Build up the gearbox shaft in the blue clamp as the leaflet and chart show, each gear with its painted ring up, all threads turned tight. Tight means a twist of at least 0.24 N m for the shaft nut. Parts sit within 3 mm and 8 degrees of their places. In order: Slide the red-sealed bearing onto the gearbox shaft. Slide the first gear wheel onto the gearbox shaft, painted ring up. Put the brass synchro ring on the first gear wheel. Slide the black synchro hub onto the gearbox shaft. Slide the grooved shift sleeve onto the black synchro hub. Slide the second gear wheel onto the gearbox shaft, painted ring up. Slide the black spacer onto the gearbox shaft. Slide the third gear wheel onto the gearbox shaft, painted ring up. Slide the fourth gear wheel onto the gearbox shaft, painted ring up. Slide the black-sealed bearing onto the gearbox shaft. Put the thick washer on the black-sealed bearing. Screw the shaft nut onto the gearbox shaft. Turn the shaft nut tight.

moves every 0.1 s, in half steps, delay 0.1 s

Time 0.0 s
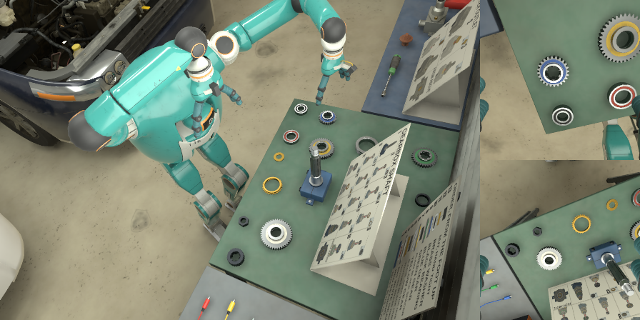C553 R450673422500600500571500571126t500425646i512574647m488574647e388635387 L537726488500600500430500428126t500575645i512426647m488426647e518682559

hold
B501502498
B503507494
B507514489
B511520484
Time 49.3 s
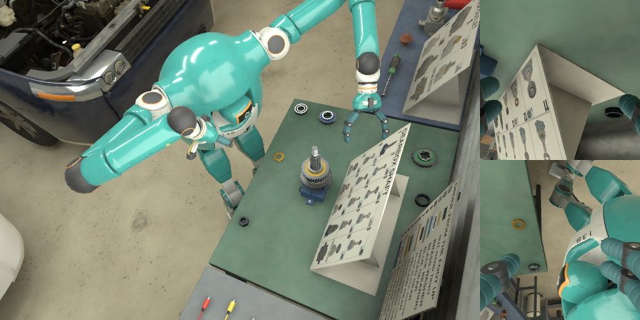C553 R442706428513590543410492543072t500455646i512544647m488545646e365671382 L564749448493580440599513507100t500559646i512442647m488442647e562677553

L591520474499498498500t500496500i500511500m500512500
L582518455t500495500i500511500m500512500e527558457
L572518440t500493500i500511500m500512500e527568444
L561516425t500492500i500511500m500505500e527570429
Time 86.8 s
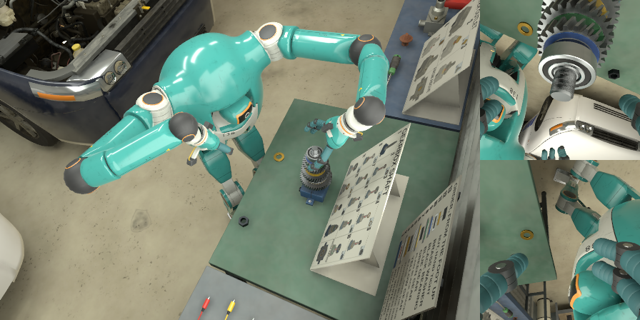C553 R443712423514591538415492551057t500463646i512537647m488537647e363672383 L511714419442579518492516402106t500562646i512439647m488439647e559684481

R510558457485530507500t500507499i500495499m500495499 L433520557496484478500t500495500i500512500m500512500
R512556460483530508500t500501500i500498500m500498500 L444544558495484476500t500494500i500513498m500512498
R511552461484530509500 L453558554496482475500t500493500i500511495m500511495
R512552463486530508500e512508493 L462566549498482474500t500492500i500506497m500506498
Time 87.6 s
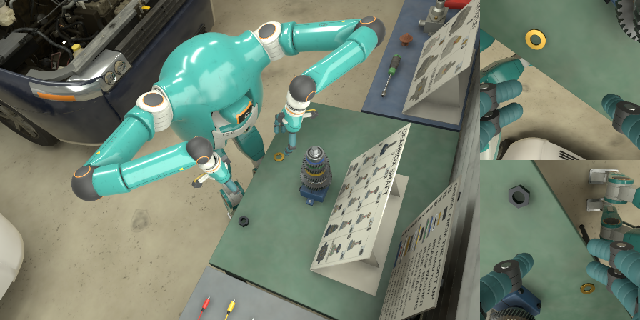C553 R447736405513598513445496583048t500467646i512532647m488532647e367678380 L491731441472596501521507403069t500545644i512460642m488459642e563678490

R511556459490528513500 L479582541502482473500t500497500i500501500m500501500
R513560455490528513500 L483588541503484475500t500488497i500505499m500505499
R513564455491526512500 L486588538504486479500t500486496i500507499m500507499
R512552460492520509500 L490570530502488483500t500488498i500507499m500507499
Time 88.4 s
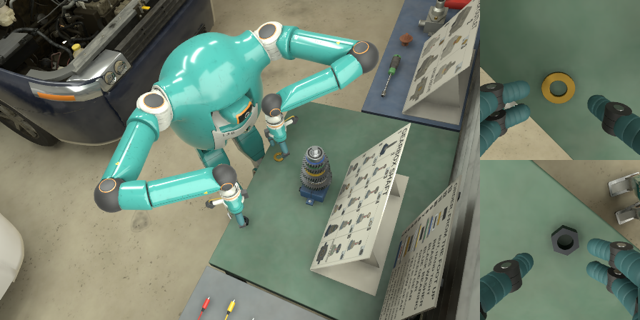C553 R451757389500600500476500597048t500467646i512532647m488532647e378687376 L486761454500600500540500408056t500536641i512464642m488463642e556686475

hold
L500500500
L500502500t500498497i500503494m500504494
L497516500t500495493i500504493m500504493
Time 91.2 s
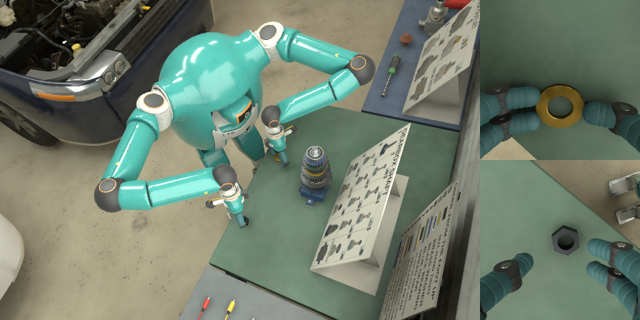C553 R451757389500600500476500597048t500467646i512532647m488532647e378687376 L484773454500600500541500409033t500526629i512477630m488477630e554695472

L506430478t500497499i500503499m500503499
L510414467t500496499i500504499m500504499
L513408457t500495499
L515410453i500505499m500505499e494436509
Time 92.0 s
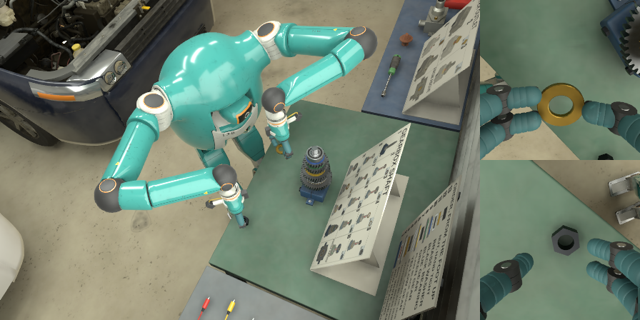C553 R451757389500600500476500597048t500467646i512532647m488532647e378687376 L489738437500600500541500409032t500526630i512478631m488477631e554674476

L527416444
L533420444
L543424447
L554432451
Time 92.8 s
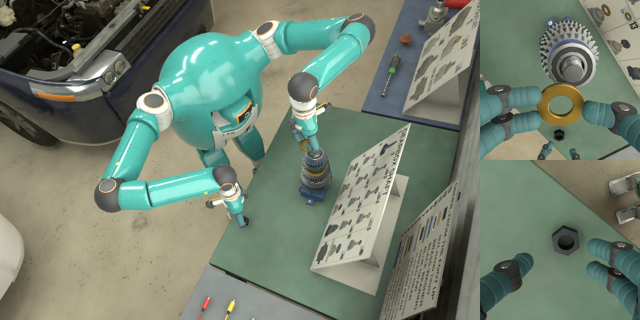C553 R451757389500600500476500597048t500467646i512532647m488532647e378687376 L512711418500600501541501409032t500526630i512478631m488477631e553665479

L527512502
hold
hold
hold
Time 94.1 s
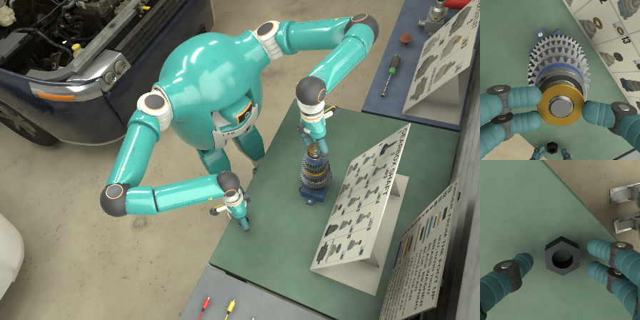C553 R450768390500600500464499593048t500467646i512532647m488532647e380693375 L515718418503600497541497409032t500526630i512478631m488477631e556668481

L498514501
L500508500
hold
hold
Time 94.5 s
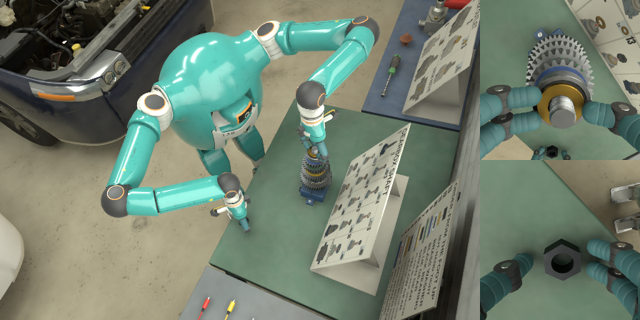C553 R450769390500600500464500593048t500467646i512532647m488532647e380693375 L514721419502600497541496409032t500526630i512477631m488477631e556670481

Rt500509500i500491500m500491500 Lt500497499i500503499m500503499
Rt500512500i500488500m500488500 L500500500t500500501i500501500m500501500
Rt500513500i500488500m500488500 L500498500t500502500i500498500m500498500
Rt500504499i500497499m500497499 L503494500t500503500i500497500m500497500
Rt500512496i500491497m500491497 L509480508t500505500i500495500m500495500
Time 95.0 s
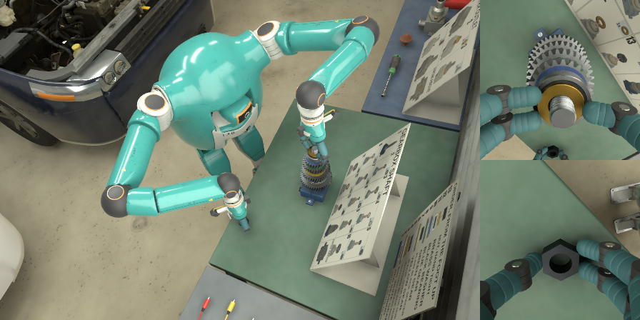C553 R450769390500600500464500593028t500477646i512522647m488523647e380693375 L514720419502600497541497409034t500528630i512476631m488476631e556669481

Rt500521491i500484494m500484494 L519466518t500505500i500493500m500493500
Rt500525488i500481493m500480492 L538458536i500494500
R501496502i500484494m500478492 L557462552
R508478507500496500500t500521491i500485495m500479493 L572478561
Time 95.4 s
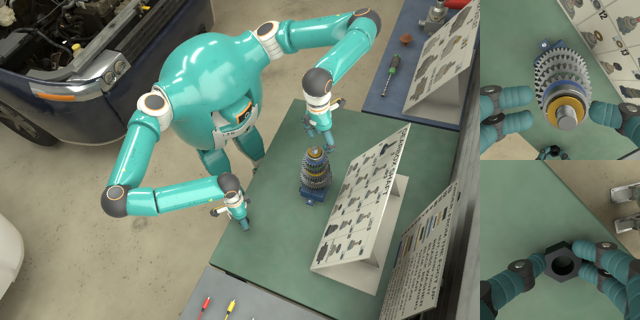C553 R450769390500600500464500593023t500481644i512519645m488522646e380693375 L521713424503600497541496409045t500532630i512470631m488470631e558667486

R516454511500492500500t500516494i500490497m500483495 L579500563
R528430517500482500500 L580516562
R535412523500470500500m500482494 L579524560t500499500
R543404527500462500500t500519492i500487496m500480493 L579526560e513510583
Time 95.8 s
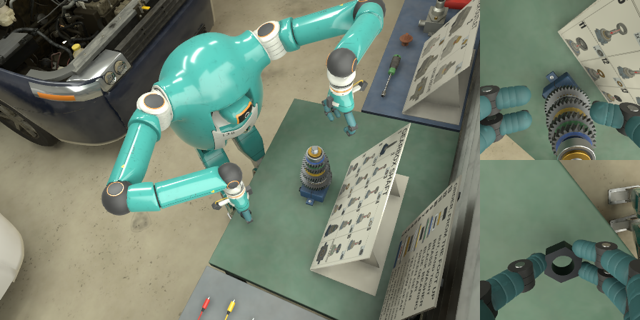C553 R456755393500600500452500588023t500480644i512519645m488522646e384688375 L540714439502600497541496409046t500533630i512469631m488469631e566670509

R547406529500458500500t500521491i500486495m500479492 L574526557e507506578
R550410532500454500500t500523489i500484494m500477491 L558522546
R553412533498452501500t500523490e564460509 L540516532
R558414533500450500500i500485495m500478492e572456515 L522504516
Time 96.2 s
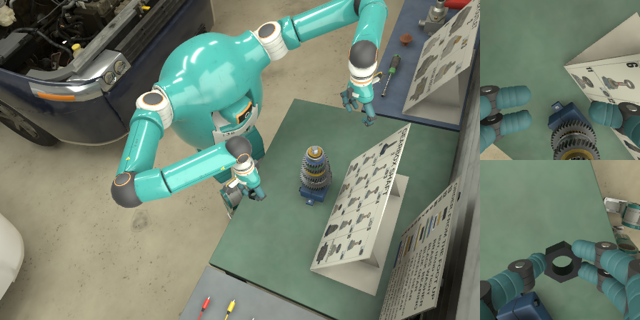C553 R467735400500600500426500567022t500481644i512518645m488522646e396679376 L553719448502600497541497409046t500532630i512469631m488469631e567671523

R564420537500448500500t500522490
R568426539500448500500
R572430538500450500500 L500502500
R578436539500452500500
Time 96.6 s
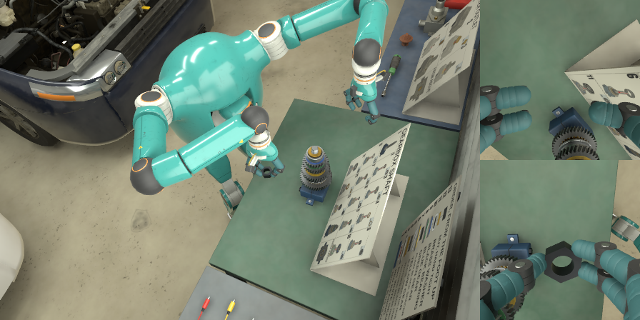C553 R482719407500600500406500534022t500481644i512518646m488522646e414672380 L554719449503600498541497409046t500532630i512469631m488469631e567671523

R583442542500456500500 L500500500
R586452543500460500500e586472550
R584462541499464498500
R571476534499474498500t500521491i500486495
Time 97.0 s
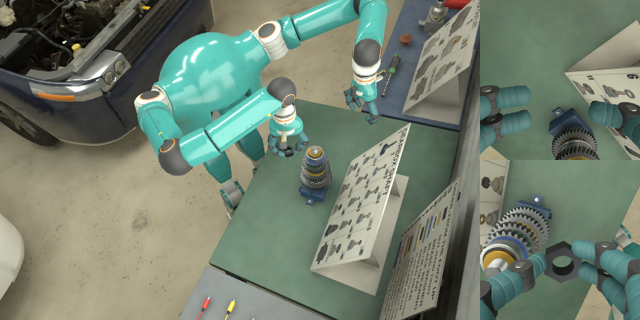C553 R500708416499600500400499504022t500481644i512518646m488522646e433667390 L554719449503600498541497409046t500532630i512469631m488469631e567671523

R551488524499484498500
R526496511500492497500
hold
R502500499
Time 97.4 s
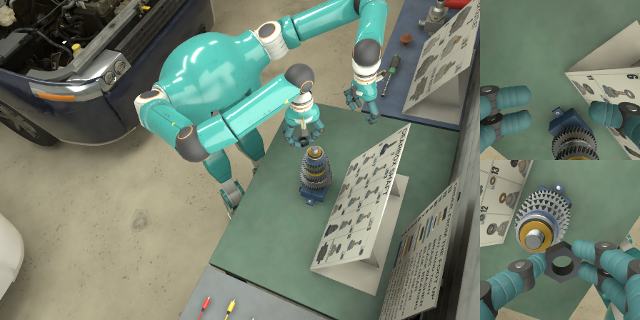C553 R507706419500600500400500496022t500480644i512518646m488522646e439666395 L554719449503600497541497409046t500532630i512469631m488469631e567671523

R500500500500500500500
hold
R503500500i500485494m500481493
R519504495
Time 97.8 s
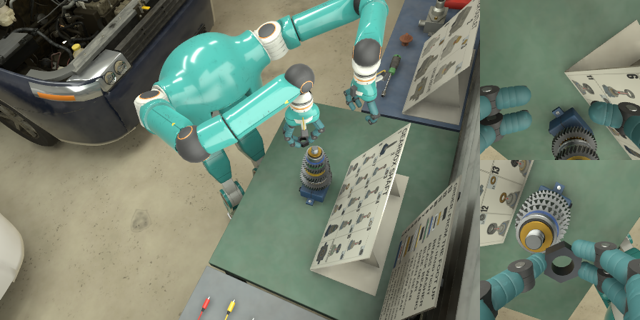C553 R507707419500600500400500495022t500480644i512518646m488522646e439667395 L554719449503600497541497409046t500532630i512469631m488469631e567671523

R535510493
R537520492
R528528494
R515530496
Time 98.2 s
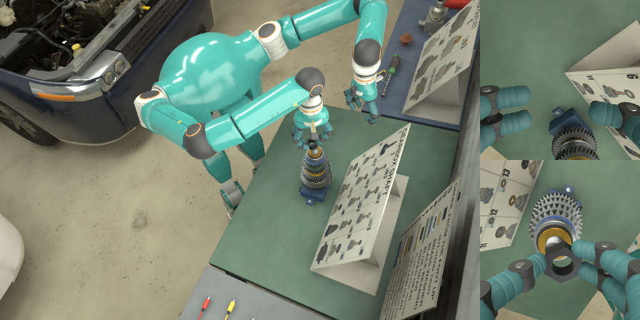C553 R514711418499600500400500495022t500480644i512518645m488522646e444669398 L554719449503600497541497409046t500532630i512469631m488469631e567671523

R504524499
R501518502
R500514500
R500510500
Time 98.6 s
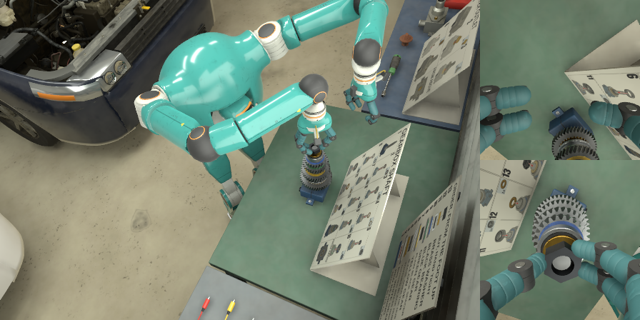C553 R515715417500600500400500496023t500480645i512518645m488522646e445672397 L554719449503600497541497409046t500532630i512469631m488469631e567671523

hold
Rt500523490i500485495m500481494
hold
R500502500500504500500
R498502501500520500500
R498502501500540500500
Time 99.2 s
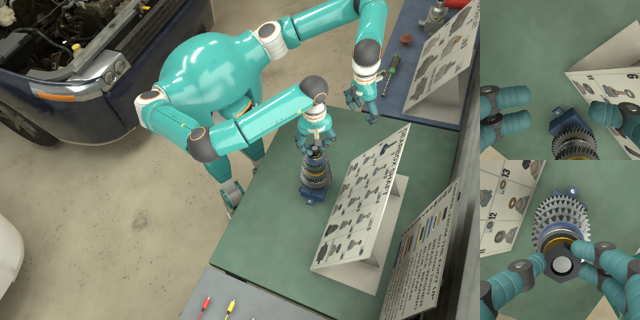C553 R515715417500600500400500498022t500480645i512518645m488522646e445672397 L554719449503600497541497409046t500532630i512469631m488469631e567671523

R500502500500570500500
R501504502500594500500e496488501
R501504502499604498500
R501504502499606498500t500521491i500485495
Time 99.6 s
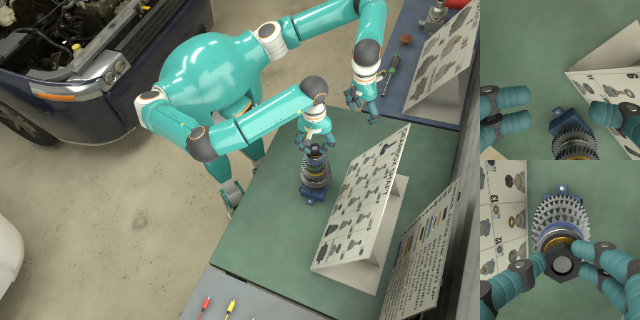C553 R514715417499600500414499551022t500480645i512518645m488522646e444670397 L554719449503600498541497409046t500532630i512469631m488469631e567671523

R502504503500608500500
R504504502500608500500e497490502
R506504501500606500500
R506504501499600498500
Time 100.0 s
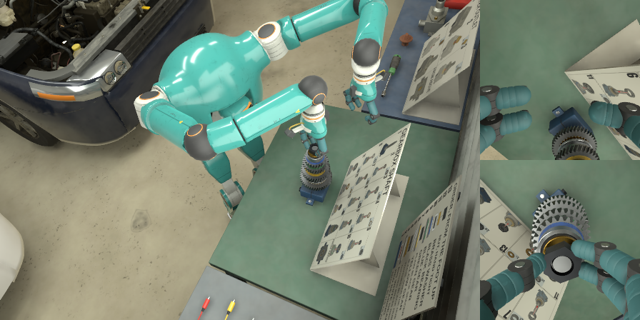C553 R514715417499600500475500597022t500480645i512518645m488522646e444668398 L554719449503600497541497409046t500532630i512469631m488469631e567671523

R507504500499564498500e500492503
hold
R509504498500506500500
hold
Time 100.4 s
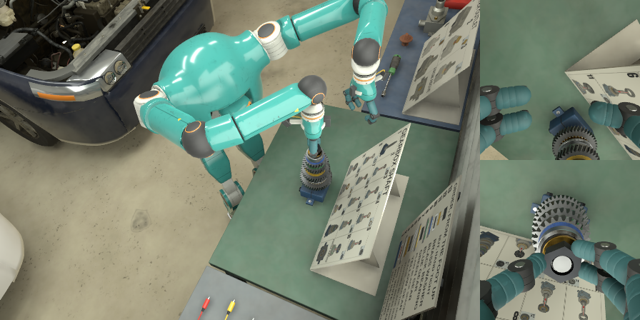C553 R514715418500600500512500599022t500480645i512518645m488522646e443667398 L554719449503600497541497409046t500532630i512469631m488469631e567671523

hold
R507502500t500516494i500489496m500486496
R506500501t500505498i500496499m500495499
Rt500499500i500501500m500501500
R508500501t500498500i500502500m500502500
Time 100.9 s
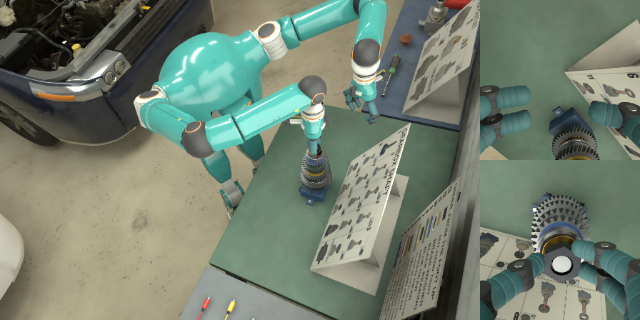C553 R514715418499600501513500599024t500479645i512518645m488522646e443667398 L554719449503600497541497409046t500532630i512469631m488469631e567671523

R529500511t500498500i500504500m500504500
R540500522t500497500i500504500m500504500
R494500525t500497499i500505500m500504500
R432500517t500497499e451484459
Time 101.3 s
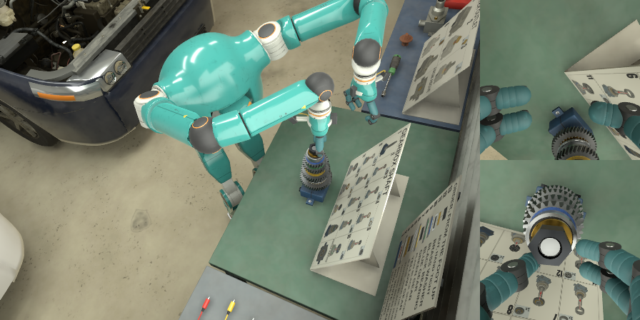C553 R517715420500600500513500599039t500469646i512524646m488526646e446667400 L555719449502600497541497409046t500532630i512469631m488469631e567671523

R417500493
R448498472t500505499i500502501
R511500459t500502500
R562502463
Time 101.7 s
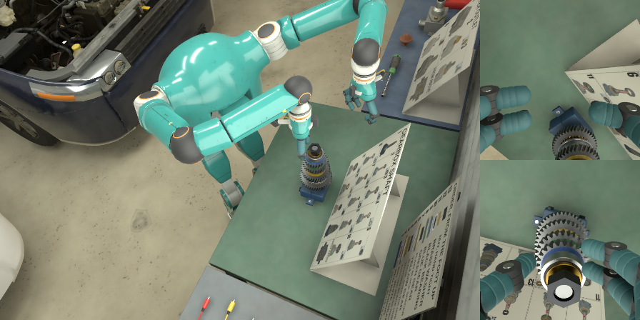C553 R507715416500600500513500599040t500470645i512527647m488528646e437666394 L554719449503600497541496409046t500532630i512469631m488469631e567671523

R587502486
R584502504
R545502526m500496500
R492500542i500496499e497488502
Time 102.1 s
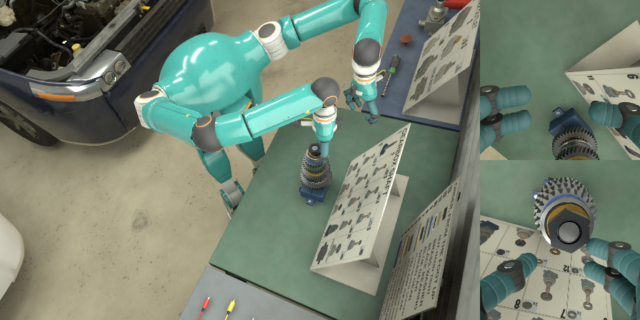C553 R522715417499600501513499599041t500471645i512529647m488528646e450669404 L554719449503600498541497409046t500532630i512469631m488469631e567671523

R440498536
R409498516
R418502492
R453500471t500506500i500501500
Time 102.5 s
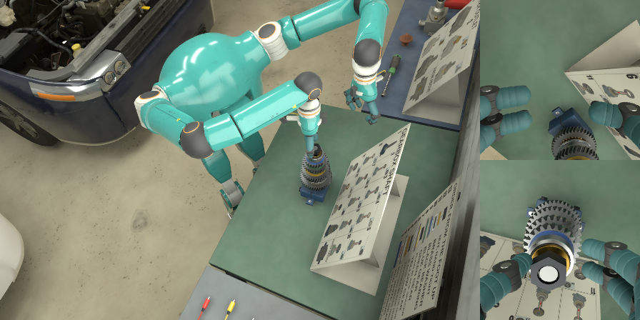C553 R508715420500600500513500599041t500469645i512527647m488528647e439666394 L554719449503600497541497409046t500532630i512469631m488469631e567671523

R511502459t500502500
R562500463
R587502486e565506556
R586502504e567500567
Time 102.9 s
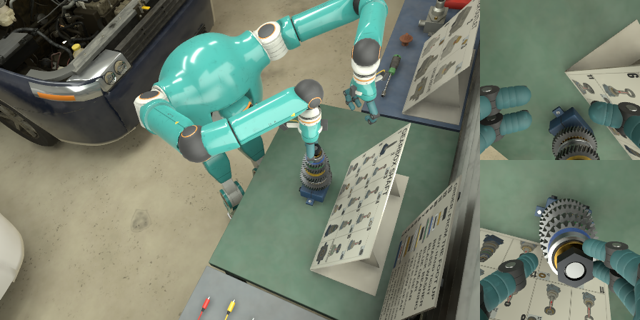C553 R516715415499600501512499599044t500471645i512534647m488531647e445668399 L554719449503600497541497409046t500532630i512469631m488469631e567671523

R545502526i500493499
R492502542
R440498533i500498500
R411498515
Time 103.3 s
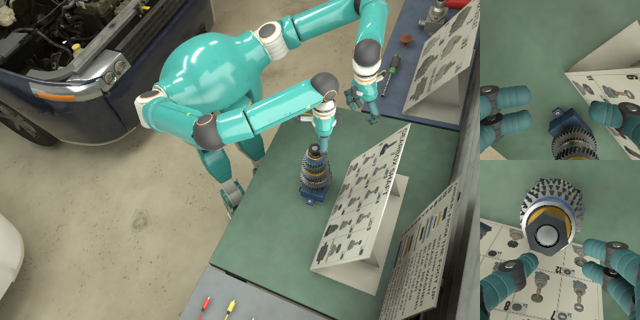C553 R519715420499600500513500599039t500471645i512528646m488528647e449667403 L554719449503600497541497409046t500532630i512469631m488469631e567671523

R418500492
R453500471t500505499
R510500460t500501500e498502497
R560502464e537504529
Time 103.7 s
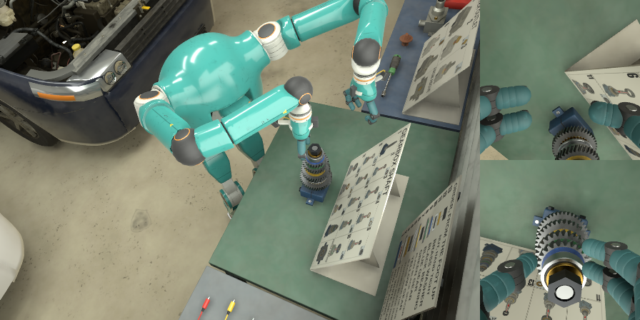C553 R507715416500600500513500599039t500471645i512528647m488528647e437667393 L554719449503600497541497409046t500532630i512469631m488469631e567671523

R587502486e568506556
R586504504e571506567
R547502525
R493498540
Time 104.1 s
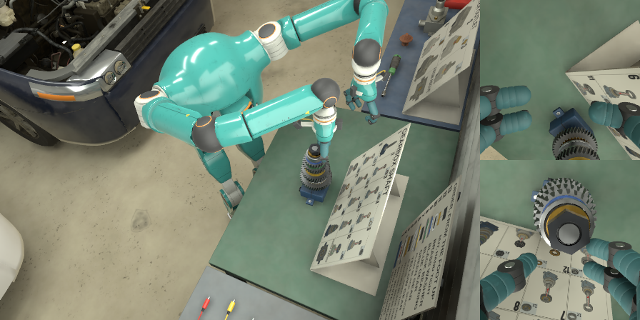C553 R522716416499600501513499599041t500471646i512530647m488528647e448668402 L554719449503600497541497409046t500532630i512469631m488469631e567671523

R440502536
R409498517
R418500492
R453500471t500506499
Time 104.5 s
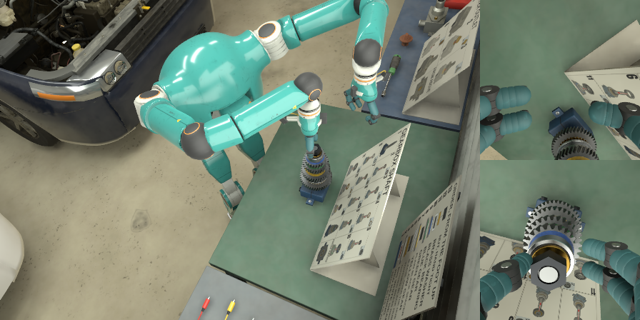C553 R509716421500600500513500599042t500468646i512528647m488528647e442667397 L554719449503600498541497409046t500532630i512469631m488469631e567671523

R511500459t500502500e498502497
R562502463e537504529
R587500486e568508556
R582500502e569506563
